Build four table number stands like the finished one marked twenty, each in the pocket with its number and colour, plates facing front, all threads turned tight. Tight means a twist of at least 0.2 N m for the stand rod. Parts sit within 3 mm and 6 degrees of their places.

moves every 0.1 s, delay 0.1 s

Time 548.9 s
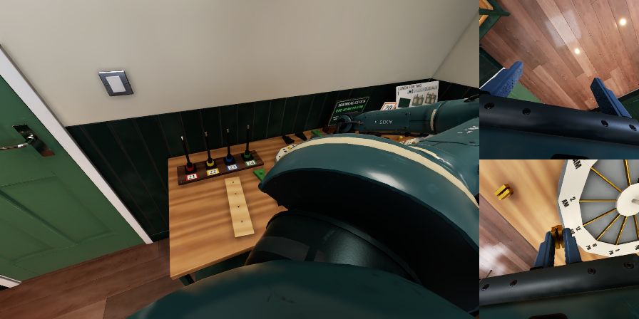C541 R583617364501600500502500600015e600528300 L378577181500600500449500414110e413555123 E447540

R442483517500495501500e488506529
R443483517500495500500e486509531
R442483518500495500500e483510533
R442483518500495501500e480512534
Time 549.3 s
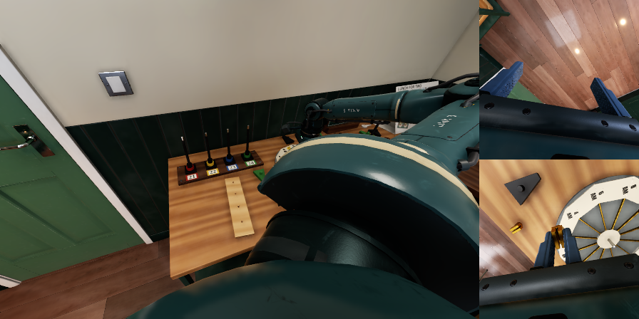C541 R557610373501600500494500600015e595530313 L378577181500600500449500414110e413555123 E447540

R443484517500495501500e477517535
R443483517500495500500
R444483518500495500500
R443484518500495500500
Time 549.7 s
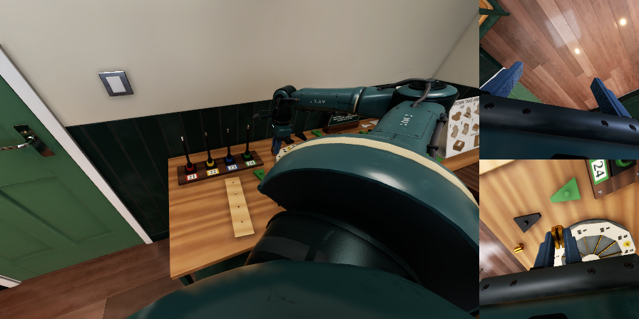C541 R532603381500600500487500599015e585536329 L378577181499600500449500414110e413555123 E447540

R443484517500495500500
R443483517501495500500
R443483517501495500500
R443483517500495501500
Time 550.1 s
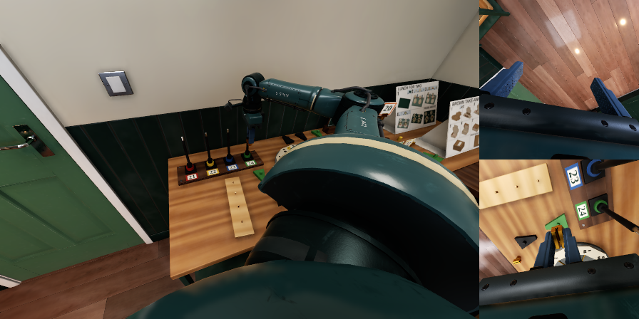C541 R507596389500600500479500598015e567546344 L378577181500600500449500414110e413555123 E447540

R444484517500495501500e443504519
R443484517500495500500
R443483517501495500500
R447485516501496500500
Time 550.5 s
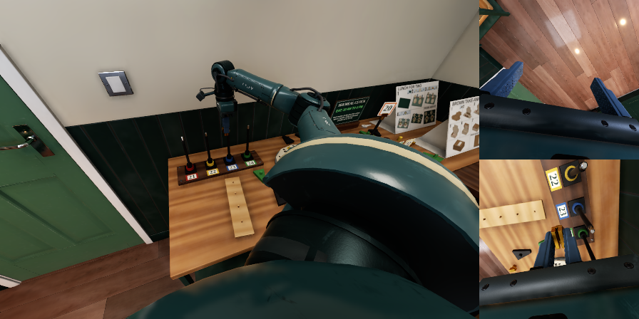C541 R482588397500600499472501596015e541548353 L378577181500600500449500414110e413555123 E447540

R459489513
R472493509501498500500
R486496505
hold
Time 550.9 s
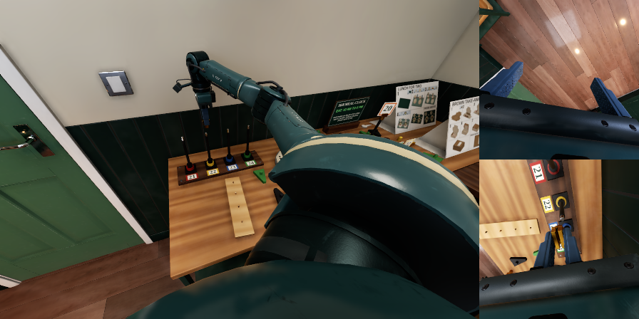C541 R464583403500600500468500595015e518545353 L378577181500600500449500414110e414555123 E447540

hold
hold
R500509501500501501500
R500517502
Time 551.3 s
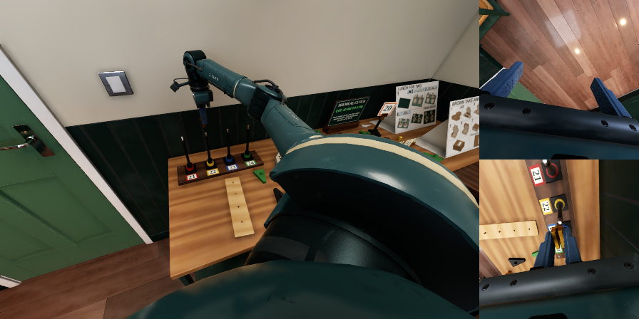C541 R463583403500600500467500595015e516544353 L378577181500600500449500414110e413555123 E447540

R500517502
R500513501
R500511500
R500511500
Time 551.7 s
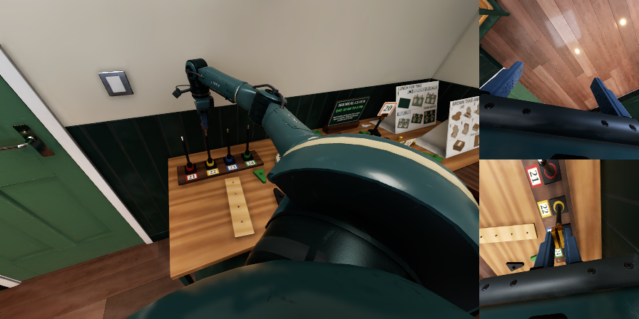C541 R463590404499600500468500595015e517547353 L378577181500600500449500414110e414555123 E447540

R500511500
R500511500
R500507500
hold
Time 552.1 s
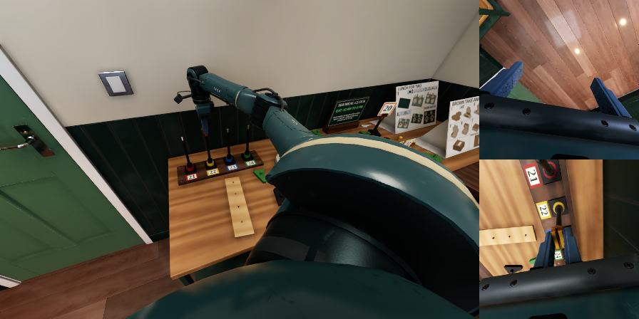C541 R463595404500600500468500595015e518549353 L378577181500600500449500414110e414555123 E447540

hold
R500500500500500500517
hold
hold
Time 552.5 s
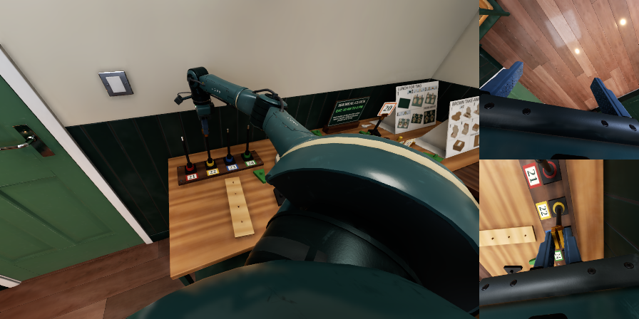C541 R463595404499600500468500595020e518550353 L378577181500600500449500414110e414555123 E447540

hold
hold
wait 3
R501491500
R501475499
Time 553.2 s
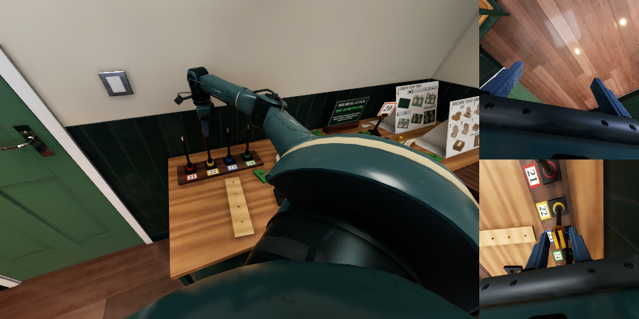C541 R463595404499600500468500595032e518550353 L378577181500600500449500414110e414555123 E447540

R512472493500504500500
R530484482500510500500
R544500475499515500500
R550512472499519500500
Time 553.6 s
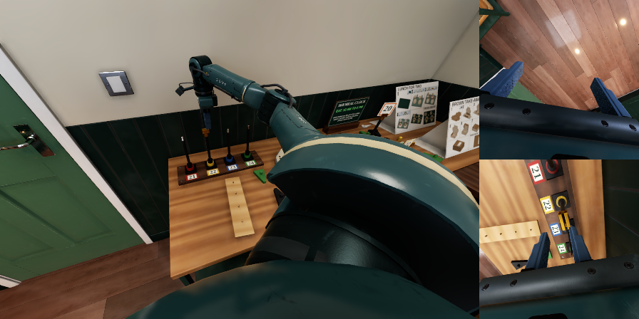C541 R469586400499600501475499597032e527547354 L378577181500600500449500414110e414555123 E447540

R550520470499521500500
R551524469499523499500
R550525470499523500500
R551526469499523500500
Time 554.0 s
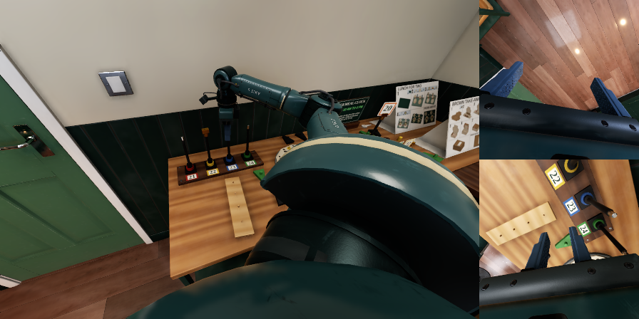C541 R490593387500600501505499600032e555549349 L378577181500600500449500414110e413555123 E447540

R550525469499523500500
R551525470499524500500
R551525470500523500500
R550525470500522500500e535476464
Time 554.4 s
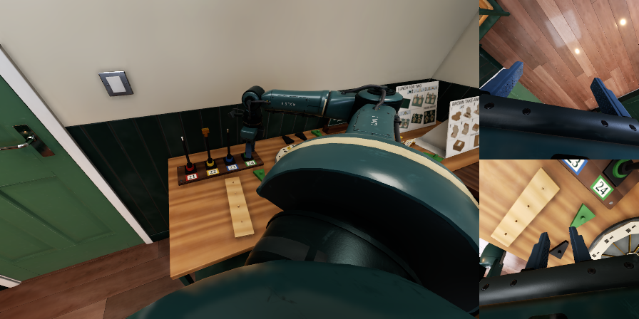C541 R513605373500600500540500592032e578540336 L378577181500600500449500414110e414555123 E447540

R550525470499523500500
R550525471499523500500
R550524471499522500500
R550524471500522500500e515480467
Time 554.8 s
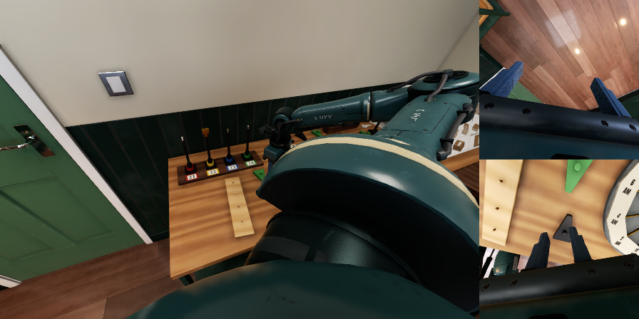C541 R535616359500600500569500572032e591529320 L378577181500600500449500414110e413555123 E447540

R550525471500523499500e513484469
R549524471500522500500e510487472
R544521474500520500500e507489477
R534516480500515500500e504494484
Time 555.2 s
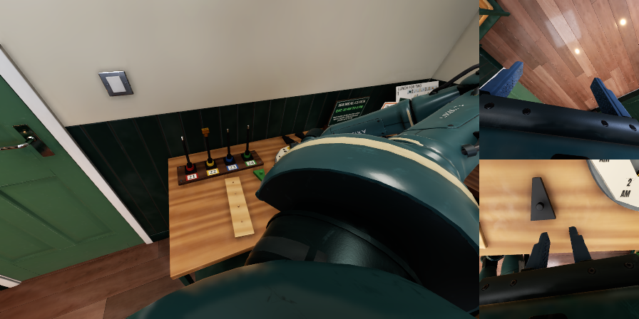C541 R556626346500600500589500545032e596521306 L378577181500600500449500414110e414555123 E447540

R521510488499509500500e503498490
R510504495499504499500
hold
R500500500500500500500
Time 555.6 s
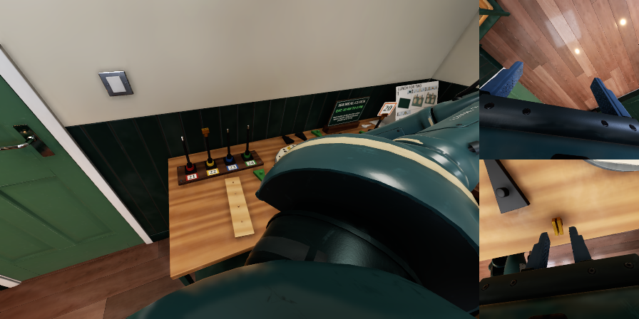C541 R566631340500600500595500530032e598520301 L378577181500600500449500414110e413555123 E447540

hold
hold
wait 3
R499500501
hold
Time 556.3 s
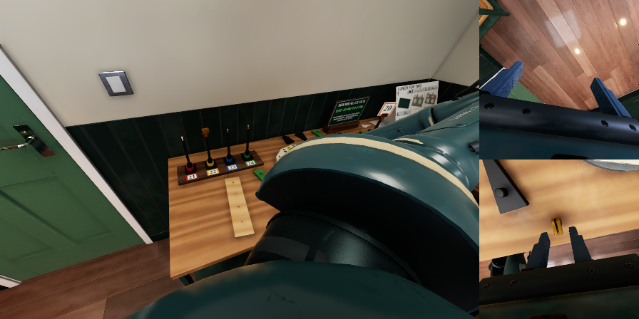C541 R566631340500600500595500530032e598519301 L378577181500600500449500414110e413555123 E447540

hold
hold
R499511498
R498523497
R498526499
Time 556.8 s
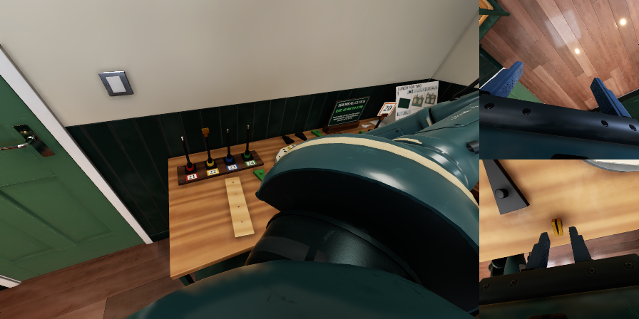C541 R566633340500600500595500530032e597520303 L378577181500600500449500414110e414555123 E447540

R499522500
R500512500
hold
hold
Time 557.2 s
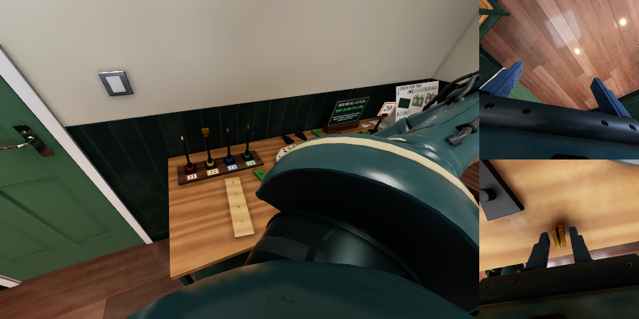C541 R565642339500600500595500530032e596525309 L378577181500600500449500414110e413555123 E447540

hold
R500500500500501500468
hold
hold
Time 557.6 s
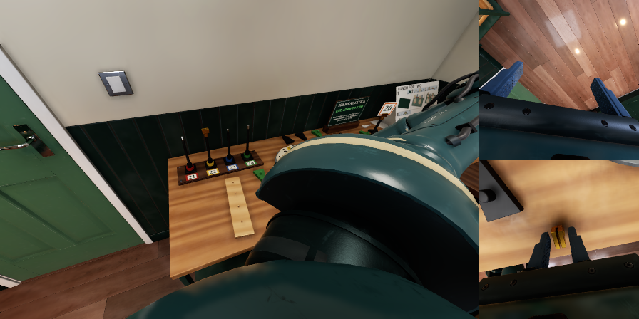C541 R566642339500600500596500529025e596525309 L378577181500600500449500414110e413555123 E447540

hold
hold
hold
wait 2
R500484499
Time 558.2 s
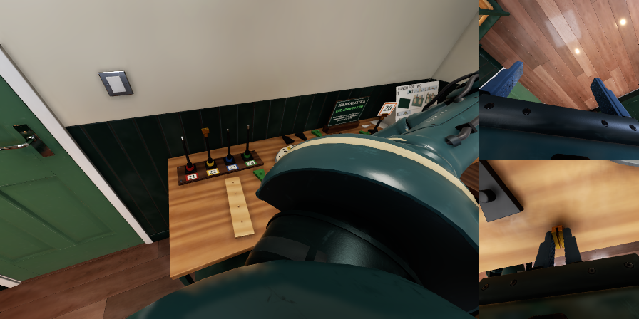C541 R566642339500600500596500529015e596525309 L378577181500600500449500414110e413555123 E447540

R498468500500499500500e505485478
R488459505500497500500e504485480
R474458511500494500500e500490491
R461466517500488500500e496499508
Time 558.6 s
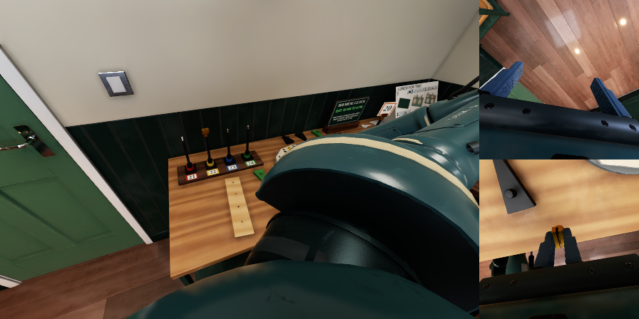C541 R562628341500600500595500532015e597520303 L378577181499600500449500414110e413555123 E447540

R451476520500483500500e492510525
R446479522500480500500e489516534
R447480522500480500500e486519536
R447480523500480500500e484523537
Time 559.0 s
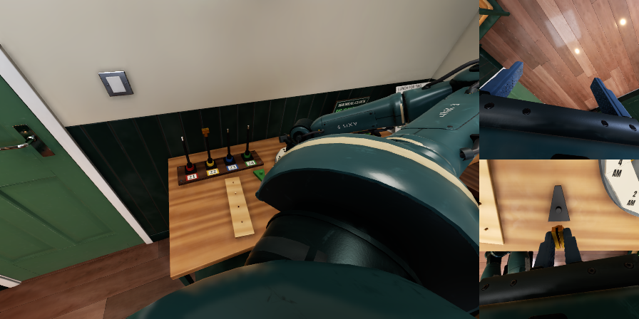C541 R541617350500600500583500556015e594522311 L378577181499600500449500414110e413555123 E447540

R448480522500480500500
R447480522500480501500
R447480522500480501500
R448480522500480500500
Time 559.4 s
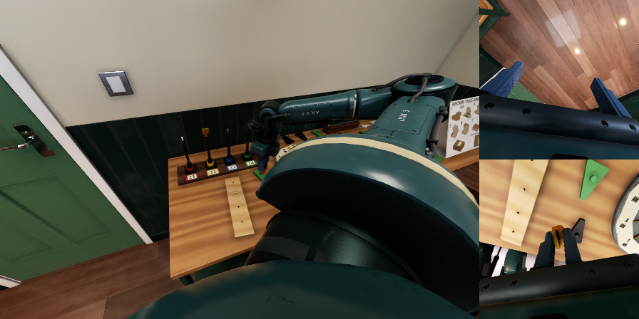C541 R518608360500600500562500578015e585533327 L378577181500600500449500414110e413555123 E447540

R448480522501480500500
R448480523501480500500
R448480522500480500500
R447480522500480501500e445519524
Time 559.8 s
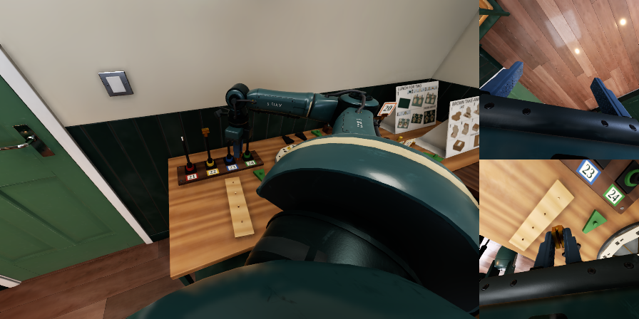C541 R495599371500600500535500594015e568546343 L378577181500600500449500414110e413555123 E447540

R448480522501480501500e444512519
R448480522501480500500e441505515
R448481522501480500500
R446482522501480500500
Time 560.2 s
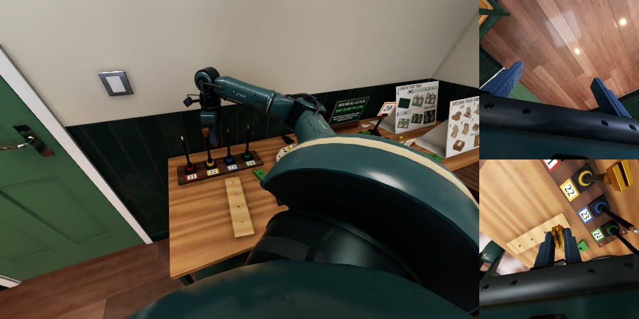C541 R472590381500600499505501600015e543552352 L378577181500600500449500414110e413555123 E447540

R447485522501482500500
R450489521501484501500
R454492520501486501500
R462496517501488501500
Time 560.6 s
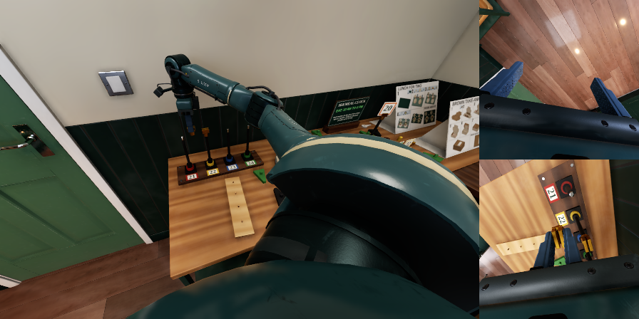C541 R450584391500600499479501598015e515548353 L378577181499600500449500414110e414555123 E447540

R471498513501491501500
R483499509501495500500
hold
hold
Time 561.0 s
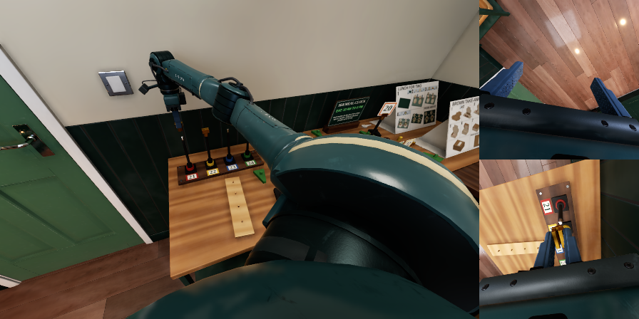C541 R439583395500600500468500595015e494541346 L378577181500600500449500414110e414555123 E447540

hold
hold
hold
R499510500
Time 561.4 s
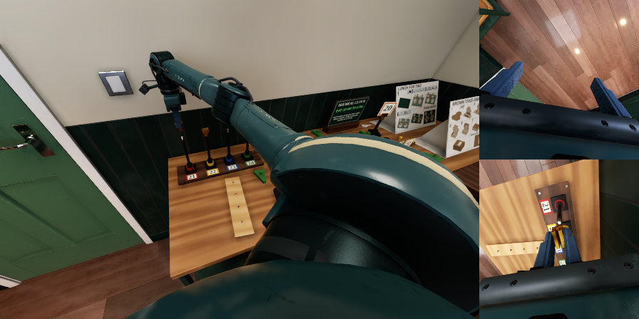C541 R439583395500600500468500595015e494541346 L378577181500600500449500414110e413555123 E447540

R498519500
R499519501
R500514500
R500514500
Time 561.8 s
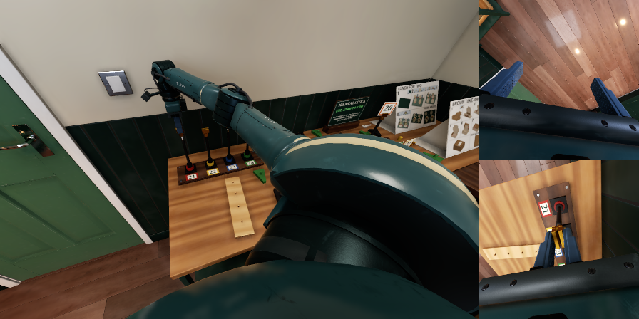C541 R439590396500600500468500595015e494544346 L378577181500600500449500414110e414555123 E447540

R500514500
R500509500
R500503500
hold
